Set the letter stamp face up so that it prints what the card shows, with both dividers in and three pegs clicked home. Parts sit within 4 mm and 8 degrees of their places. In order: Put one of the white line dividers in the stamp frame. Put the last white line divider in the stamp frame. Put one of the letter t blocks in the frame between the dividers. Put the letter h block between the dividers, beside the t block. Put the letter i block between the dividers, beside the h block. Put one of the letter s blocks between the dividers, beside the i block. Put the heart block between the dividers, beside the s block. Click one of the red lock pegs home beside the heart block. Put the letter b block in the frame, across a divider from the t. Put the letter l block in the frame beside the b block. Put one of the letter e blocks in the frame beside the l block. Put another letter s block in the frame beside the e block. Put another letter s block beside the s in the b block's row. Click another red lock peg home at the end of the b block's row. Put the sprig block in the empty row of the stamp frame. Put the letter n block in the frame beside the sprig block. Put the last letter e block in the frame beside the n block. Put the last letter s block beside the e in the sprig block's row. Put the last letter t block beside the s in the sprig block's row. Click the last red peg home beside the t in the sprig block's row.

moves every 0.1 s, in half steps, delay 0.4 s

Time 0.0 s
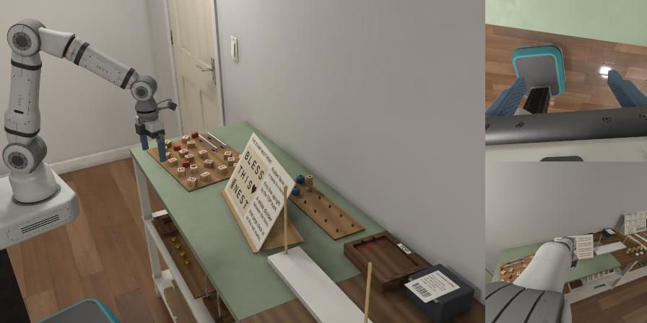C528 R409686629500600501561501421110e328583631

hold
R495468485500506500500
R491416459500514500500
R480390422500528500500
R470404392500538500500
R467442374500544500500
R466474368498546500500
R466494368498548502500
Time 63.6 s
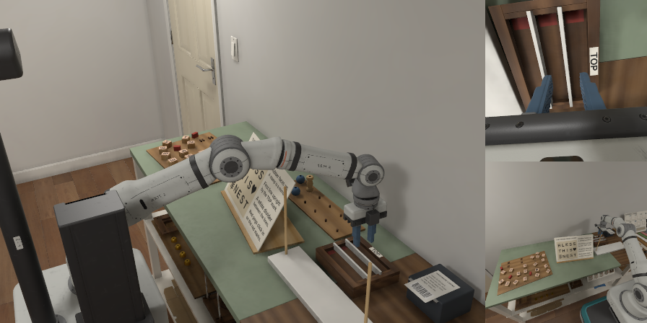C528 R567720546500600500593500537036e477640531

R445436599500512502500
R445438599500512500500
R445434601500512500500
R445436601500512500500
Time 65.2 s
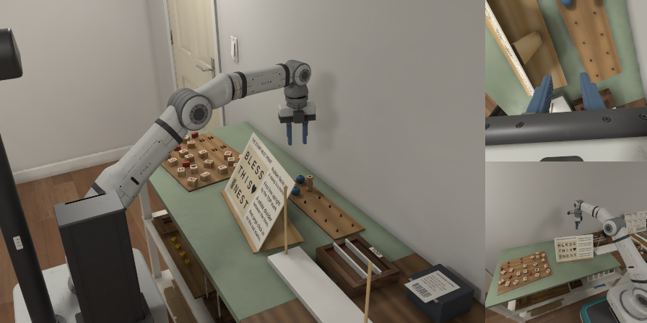C528 R527676619500600499600500508036e452622564

B507500500
B513500500
B520500500
B527500500
B534500500
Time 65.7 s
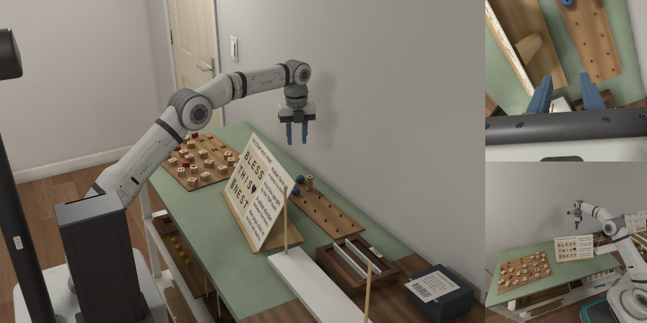C528 R527676619500600500600500508036e452622565

B540500500
B545500500
B549500500
B553500499
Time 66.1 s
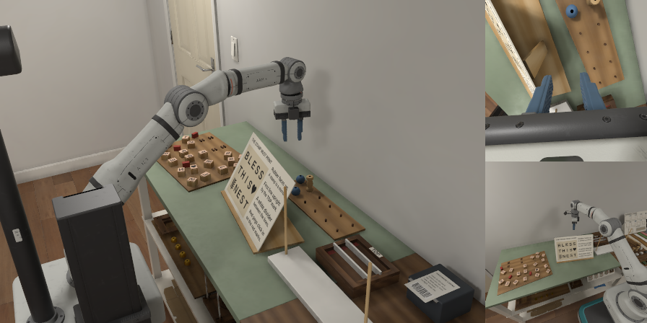C528 R523676627500600500600500508036e449622572

B557500499
B559500499
B559500499
B559500499
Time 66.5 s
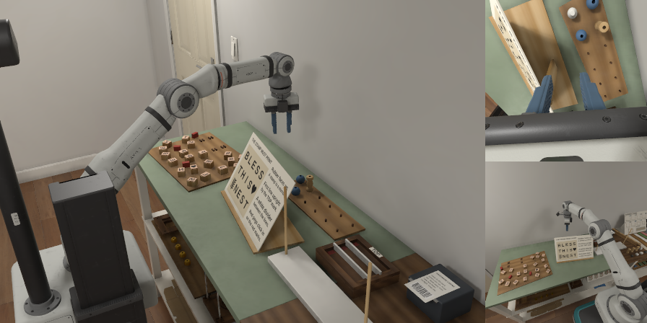C528 R515676644500600500600500508036e442622587

B559500499
B558500499
B555500499
B551500499
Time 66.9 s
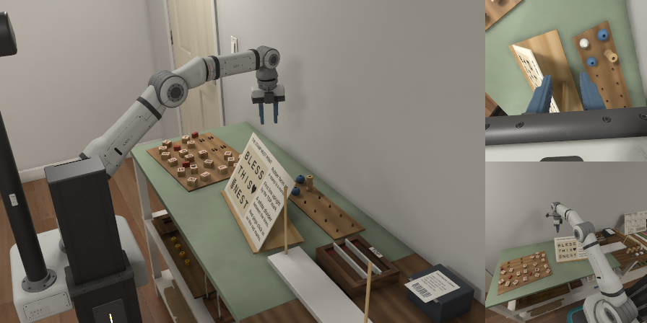C528 R505676666500600500600500508036e432622608

B547500499
B542500498
B536500498
B530500498
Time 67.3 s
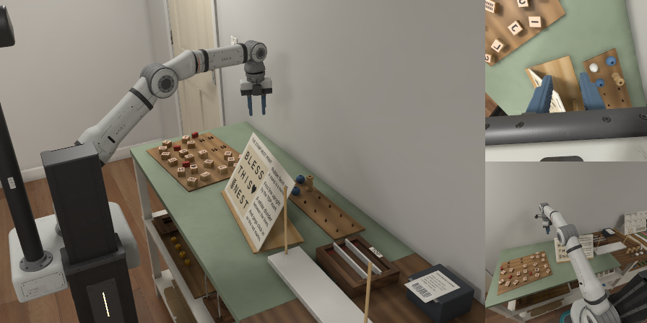C528 R496676687500600500600500508036e422622629

B524499499
B517499499
B509499499
hold
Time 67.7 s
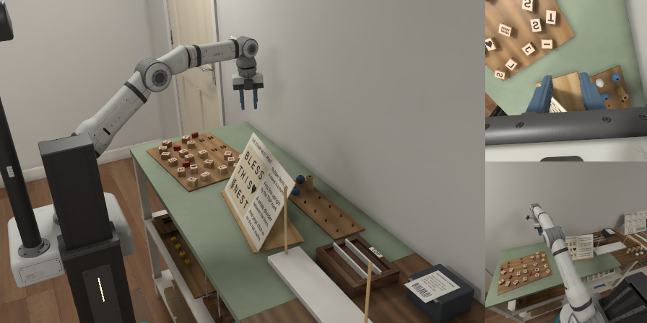C528 R489676701500600500600500508036e415622645

hold
hold
hold
R482512515500502500500 B500500500
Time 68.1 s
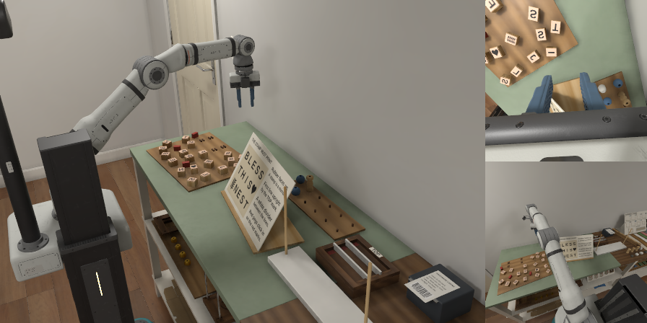C528 R486676706500600500600500507036e412622652

R464526535500504500500
R438542560500508500500
R422552575500510500500
R413560581500510500500
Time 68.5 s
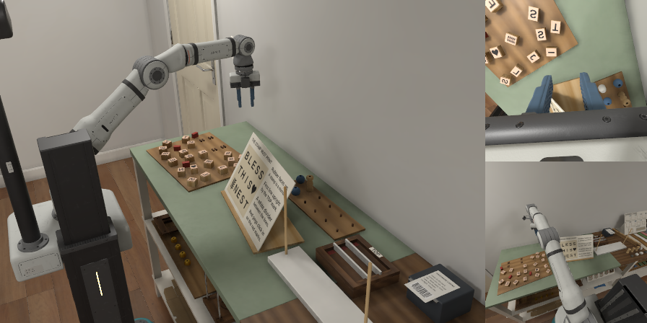C528 R486677706500600500600500507036e412622652

R411562583500510500500
R411560583502510500500
R411560583502510500500
R411560583500510500500
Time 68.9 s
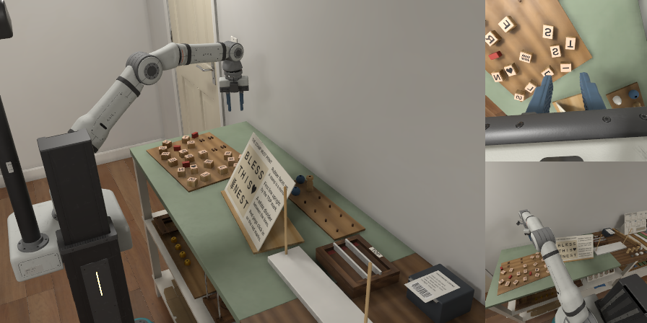C528 R473686718500600499600500502036e406619656

R412562585500510500500
R414562585500510500500
R413560583502510500500
R413560583502510500500
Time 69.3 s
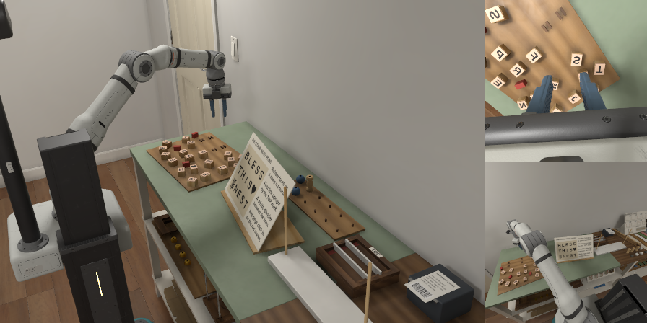C528 R455698735500600500600500495036e398620664

R411558583502510502500
R411552583500510502500
R415544580500510500500
R430544565502508500500
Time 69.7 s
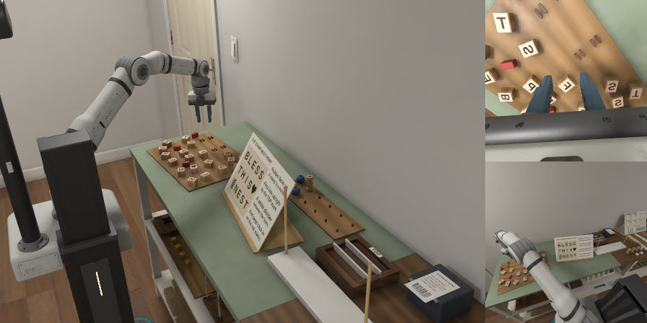C528 R438711752500600499599499487036e391626675

R451546545502506500500
R478540522
R493532507
R500516500
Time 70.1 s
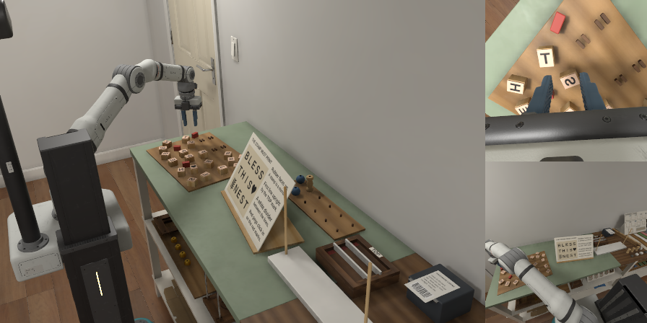C528 R420721769500600499598500480036e384637686

R502506498
hold
hold
R495514495
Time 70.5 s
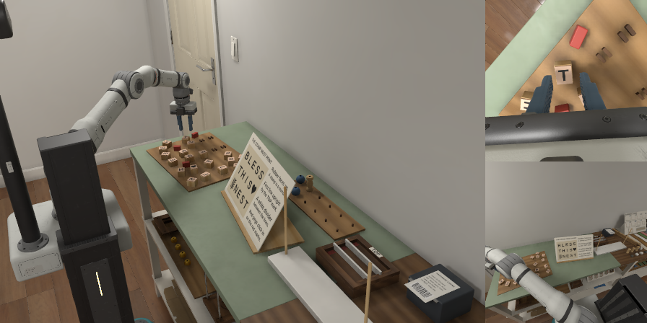C528 R416729773500600500598500478036e381644691

R492528491
R490538492
R495536495
R498532498
R500526500
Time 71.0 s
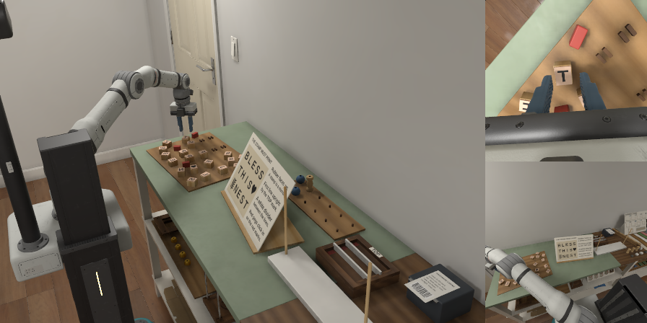C528 R416730773500600500598500478036e382644691

R500514500
hold
hold
hold
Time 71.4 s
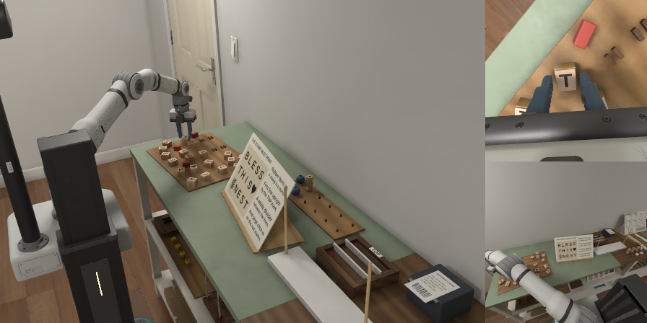C528 R414737772500600500598500478036e381645691

R500500500
R500500500500500500464
hold
hold
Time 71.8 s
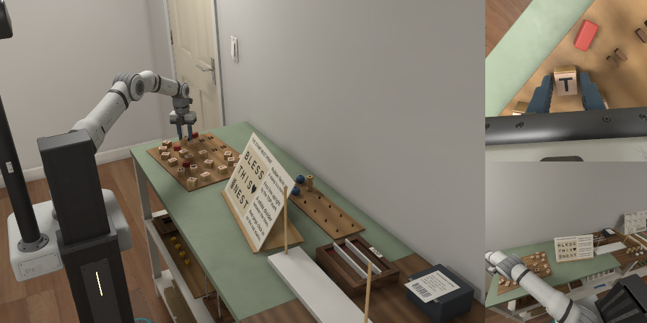C528 R414739772500600500598500478036e382646691

hold
hold
hold
R500492500
R500480500
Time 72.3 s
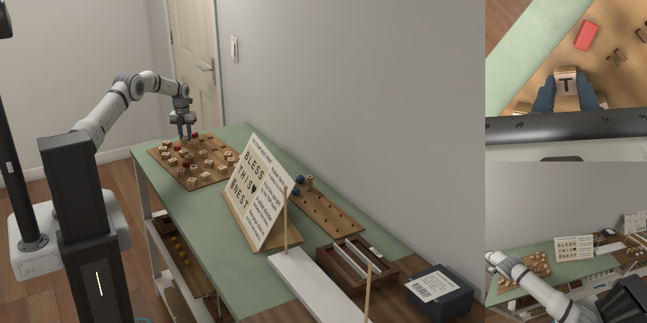C528 R414739772500600500598500478027e382646691

R500464500
R500448500
R512440490500502500500
R531436470500506500500
R557442443500510502500
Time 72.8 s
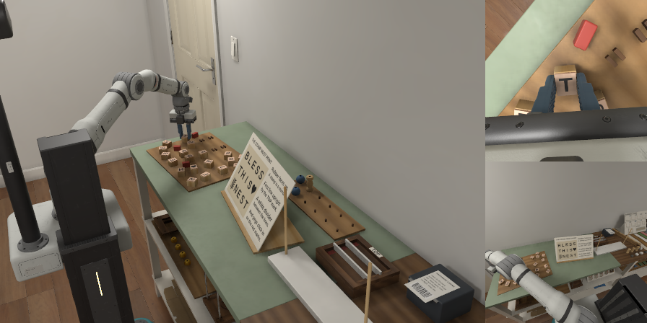C528 R414737772500600500598500478027e381645691

R579454421500514502500
R595470406498518500500
R602482402498520500500
R602488400498520500500
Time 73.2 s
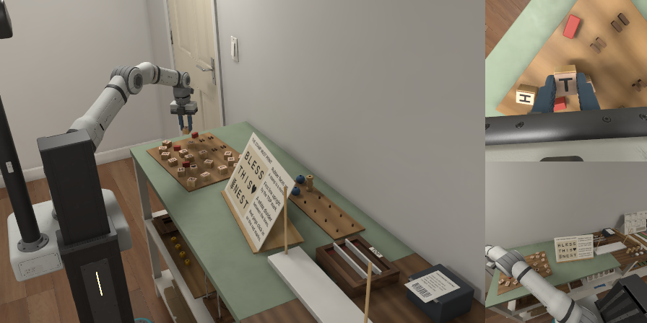C528 R418725768500600500597500476027e382639688

R602490402500520500500
R602488402500520498500
R602486402500518498500
R600484401498518500500
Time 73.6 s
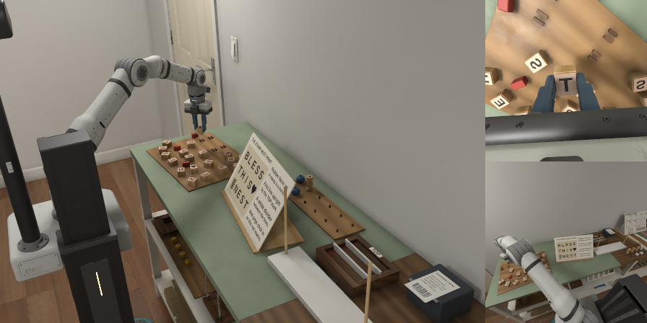C528 R437719749499600500593501464027e390628677

R600478401500520500500
R600474401500520500500
R600474401500520498500
R600476401498520500500
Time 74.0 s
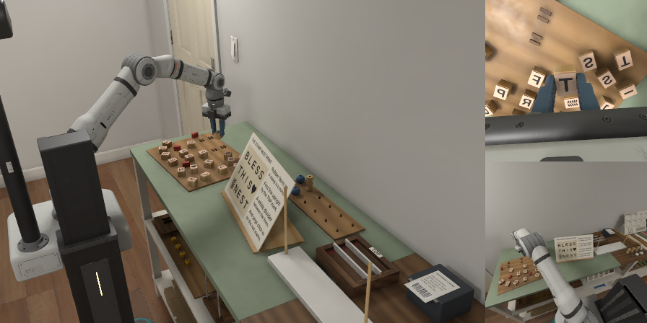C528 R455717732500600500588500453027e399623667

R598476399498518500500
R595476398500518500500
R593476394500520498500
R588478391500520498500
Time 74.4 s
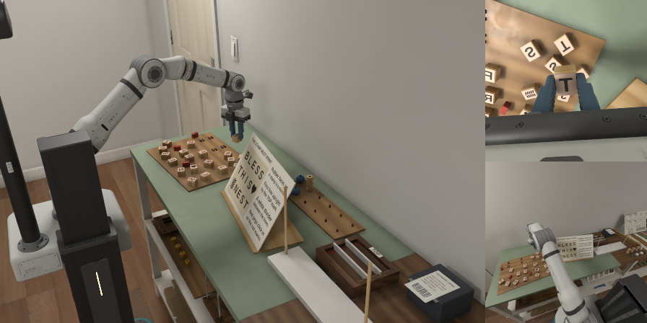C528 R478712709500600500580500440027e408622656

R583482387498520500500
R577484385498518500500
R572484379500518500500
R565486375500520498500
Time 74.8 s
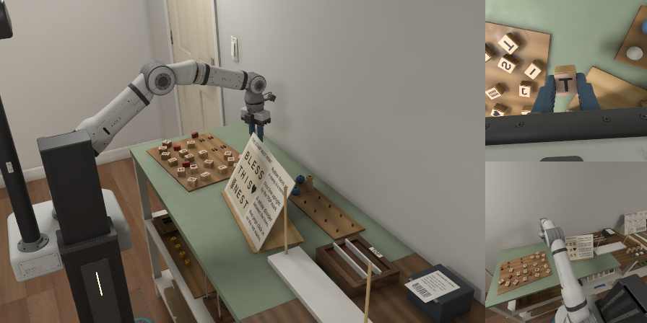C528 R497707688500600500571500430027e418625646

R558486368500520498500
R546490382498518500500
R534492408500512500500
R521494445500508500500
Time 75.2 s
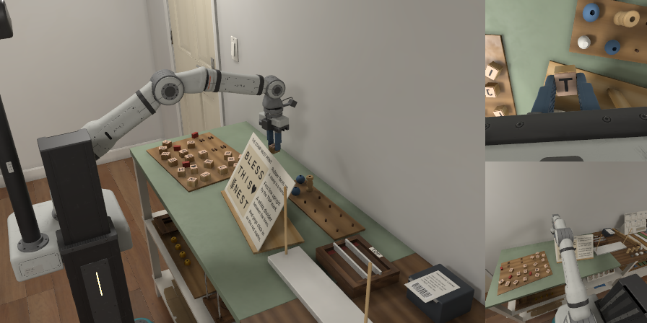C528 R513703665499600500562501421027e426629635

R510496476
hold
hold
R498500500
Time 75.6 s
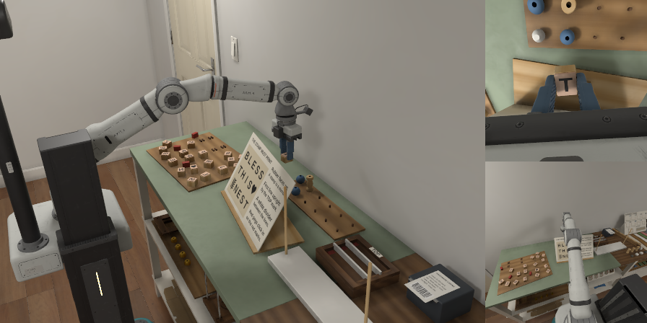C528 R522702643500600500553501415027e431632624

hold
hold
hold
B497500500
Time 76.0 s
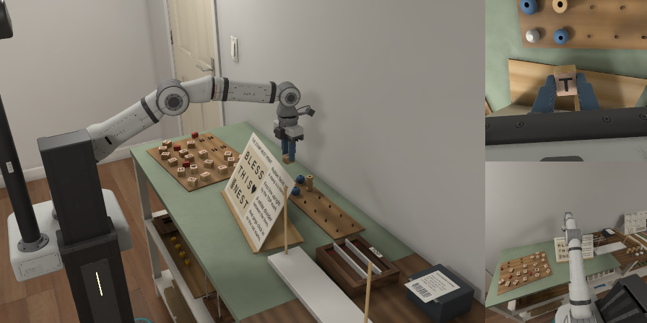C528 R522701641500600500552500414027e432633622

B492500500
B486500501
B479500501
B473500501
B468500501
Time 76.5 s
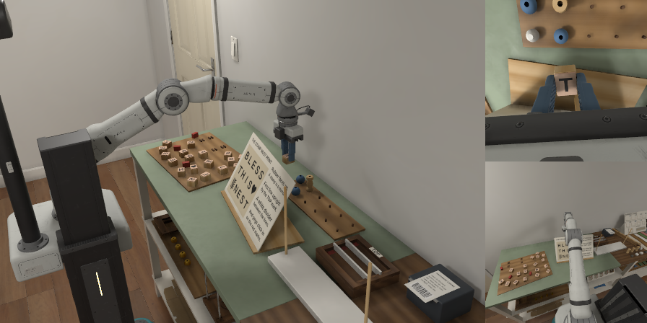C528 R522701641500600500552500414027e432633622

B463500502
B458500502
B454500503
B451500503
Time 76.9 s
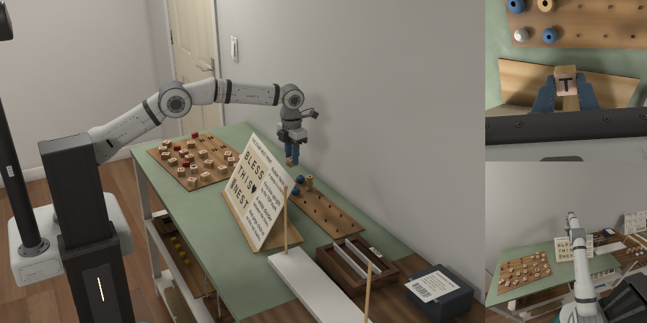C528 R525701634500600500552500414027e435633614

B449499504
B447499504
B445499503
B445499502
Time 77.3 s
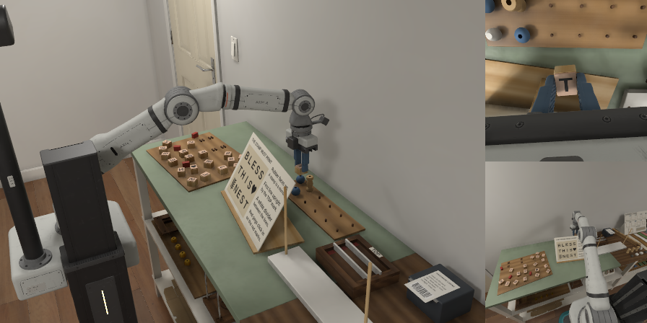C528 R532701619500600500552500414027e442633600

B445499502
B447499501
B449499500
B451499499
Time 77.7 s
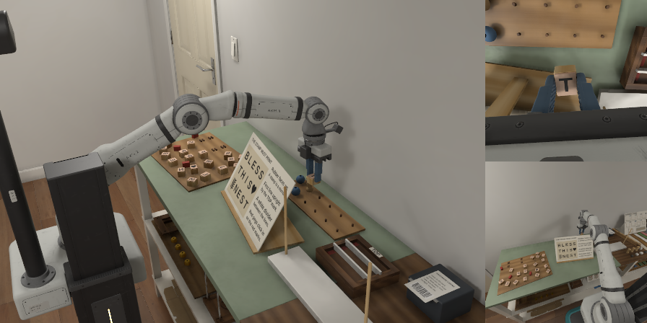C528 R541701601500600500552500415027e451633581

B455499498
B459499498
B464498497
B469499498
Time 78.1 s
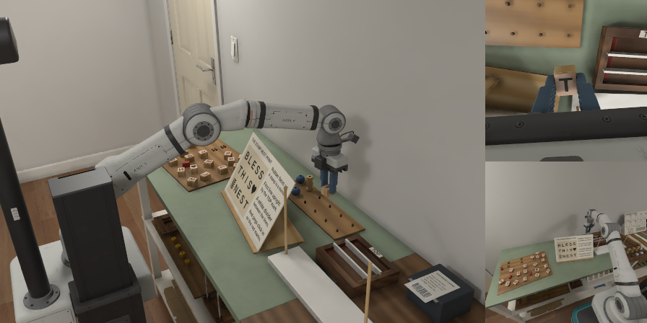C528 R549701583499600500553501415027e460633562

B475498497
B480498496
B487498496
B493498496
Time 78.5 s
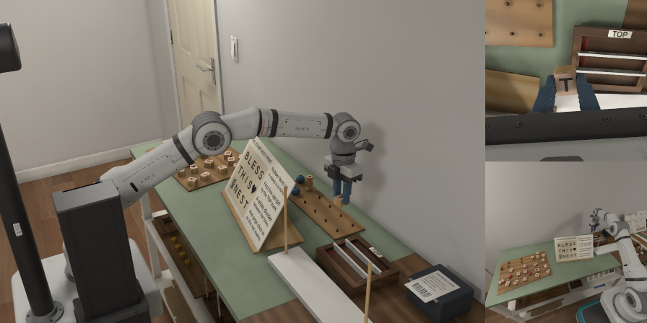C528 R557701569499600500554501416027e467633548

hold
hold
hold
hold
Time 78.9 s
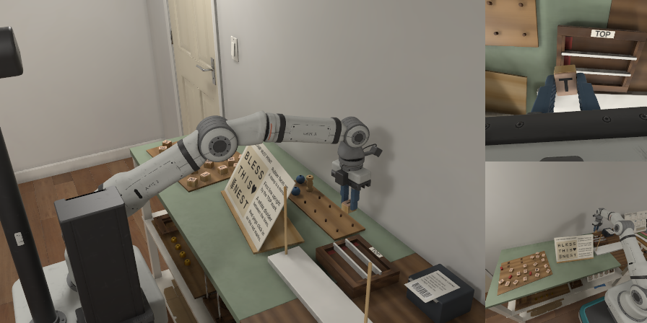C528 R560701561499600500554501416027e470633540

hold
R504514479502502498500 B500500500
R512530453501506496500
R520550419505512493500
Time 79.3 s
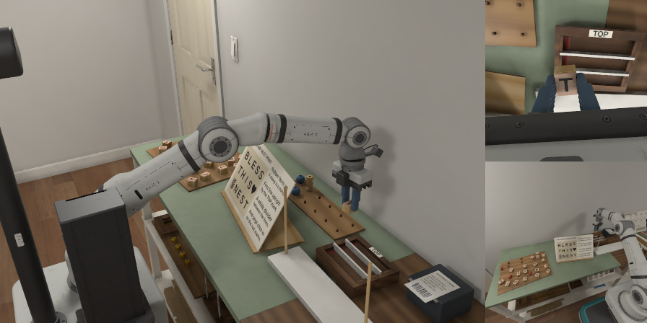C528 R560701561500600500554500416027e471633539

R527562400504514489500
R527572388506516489500
R527570391506514489500
R523556413504512491500
R515540438503508493500
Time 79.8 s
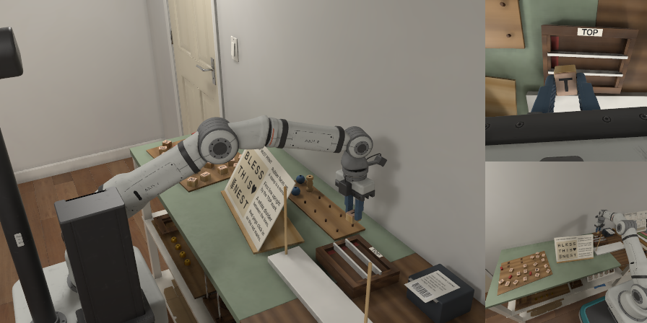C528 R563707553502600502550500413027e471632535

R507530468
R502528487500502498500
R500518500
hold
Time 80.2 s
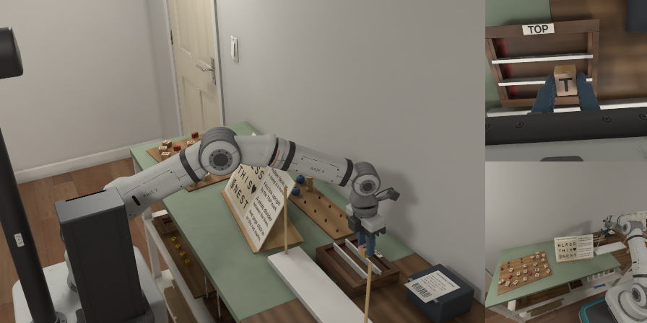C528 R568721531509599505541501409027e474635524

hold
hold
hold
R500502502
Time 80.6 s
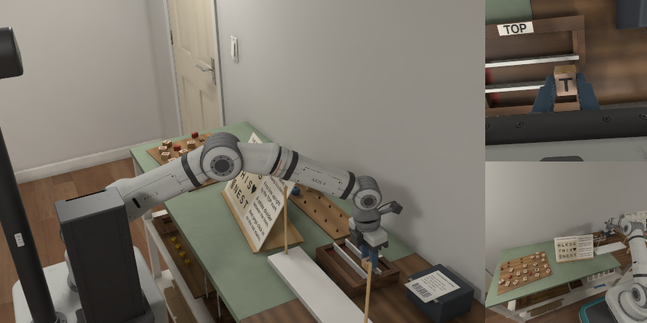C528 R569726527511599505539501408027e475636522

R502506502
R505510503
R505510503
R500508502500498498500
R496506501
R496506499500500500500
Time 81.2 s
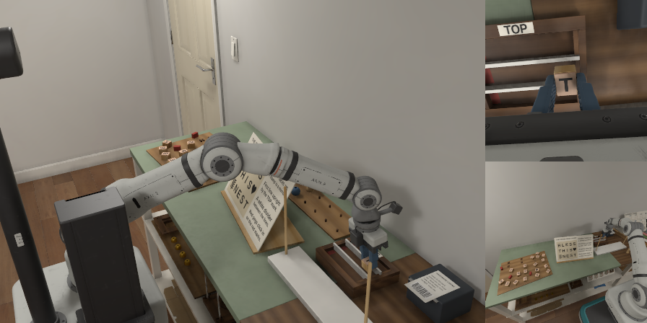C528 R569727528511599505539500408027e475637522

R500506500499500504500
R502508500497500507500
R500510502496500509500
R500510502496500511500
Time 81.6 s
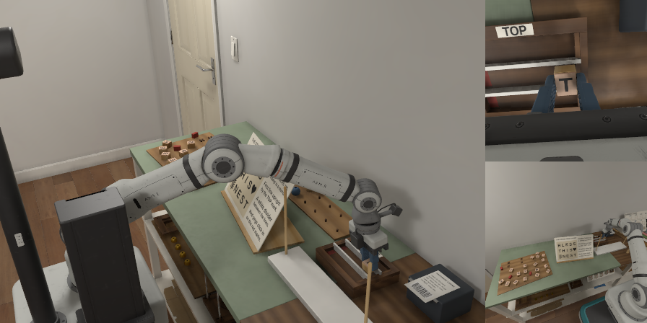C528 R569728528512599505540500408027e475637522

R502510502496500511500
R502512500496500509500
R500512500495500507500
R500512500
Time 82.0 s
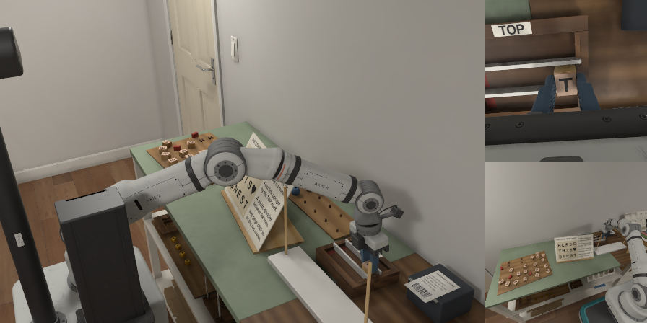C528 R569730528508600504540500408027e477641522

R500510502498500502500
hold
R500500500
R500500500
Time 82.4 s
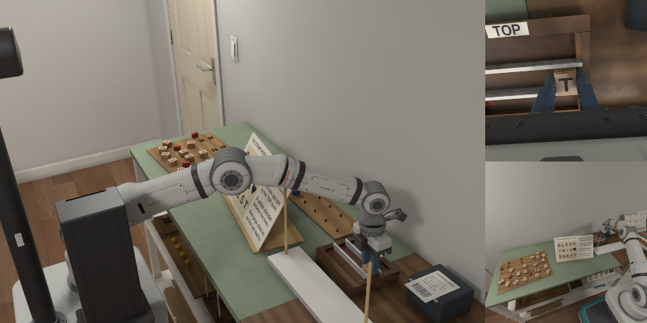C528 R570732528501600501540500408027e479648523

hold
R500500500500500500510
R500500500500500500504
hold
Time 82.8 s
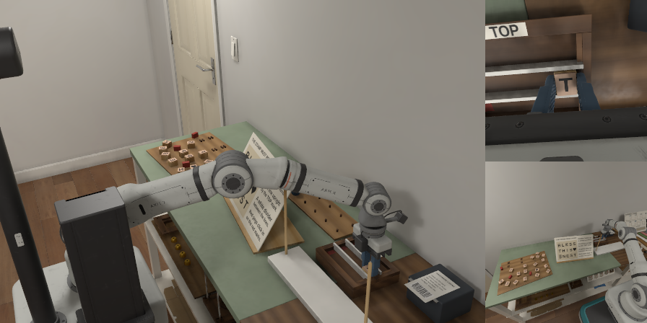C528 R570734528500600500540500408027e480650524

hold
hold
hold
R500498500
R498480500
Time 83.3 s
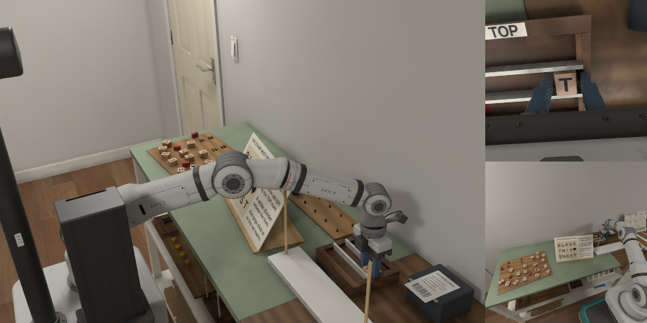C528 R570734528500600500540500408037e480650524

R498458502
R494440521500494500500
R488438547500488500500
R476450582500478500500
R468464607500470500500
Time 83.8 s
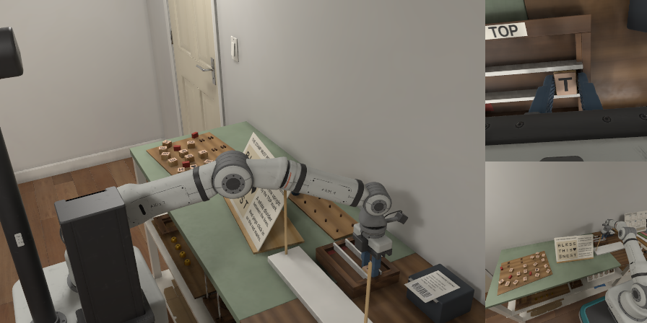C528 R570733528500600500540500408031e480649524

R463466622500464500500
R462460627500464500500
R462452627500464502500
R462448627500464502500
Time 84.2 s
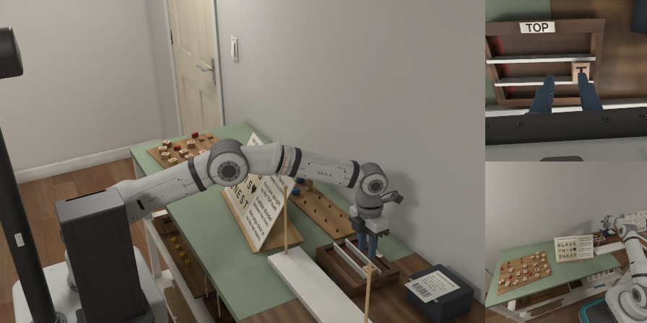C528 R567721536500600500547500412031e477642528

R464448626500464500500
R463448622500464500500
R470456603500470500500
R479468575500478500500
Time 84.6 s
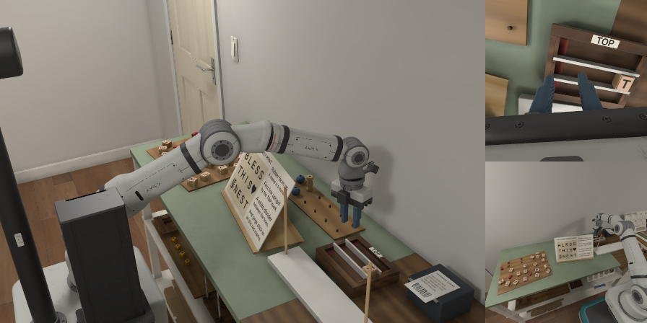C528 R560714562500600500568500426031e471634540

R487484541500488502500
R495492515
hold
hold
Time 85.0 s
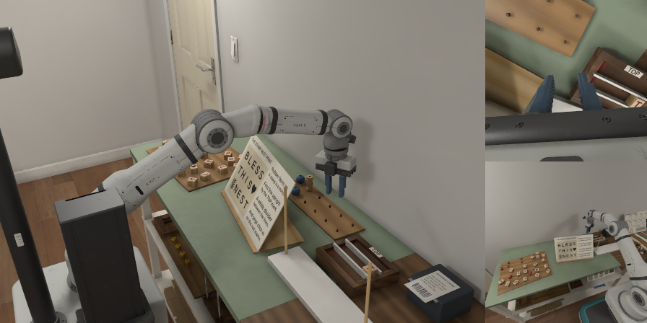C528 R553704583500600500582499443031e467633552

hold
B501500500
B507500500
B516500499
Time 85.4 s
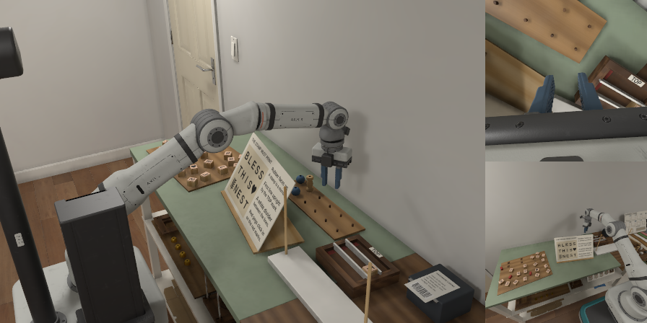C528 R551701591500600500586500450031e466634554

R497500505 B526500498
B535500496
B542500495
B549500493
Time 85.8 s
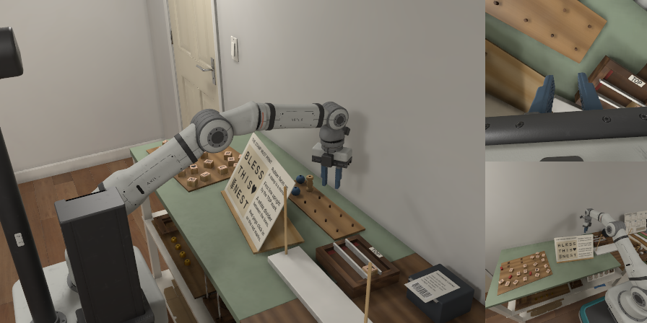C528 R551701591500600500586500449031e466634555

B555500492
B558500491
B559500491
B559500491
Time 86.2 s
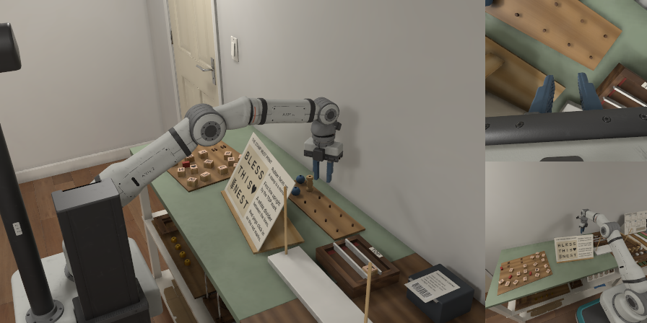C528 R545701603500600500586500449031e460633567

B557500491
B552500491
B546500491
B539500492
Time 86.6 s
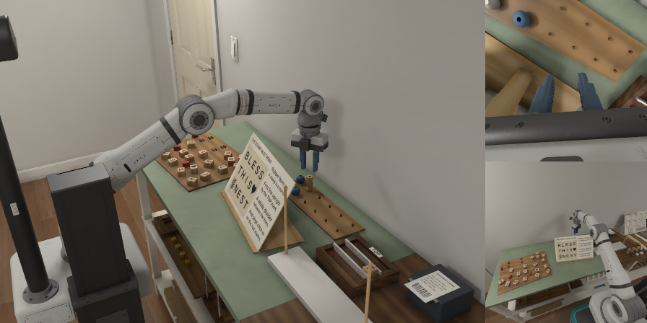C528 R536701622500600500585500448031e451633586

B530499493
B521499494
hold
hold
